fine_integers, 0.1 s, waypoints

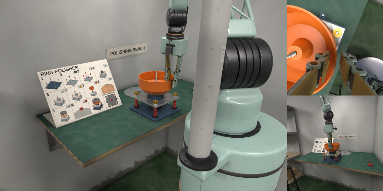R 515 -303 195, 2 0 -100, -97 -22 -2, 26. Base. Camera -265 608 625, 68 -62 -39, -67 -74 1
51467,-30255,19502,-24459,19480,-191,2596,0,0,0

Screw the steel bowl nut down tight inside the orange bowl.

51525,-30278,19478,-24450,19431,-272,2600,-22,2,2
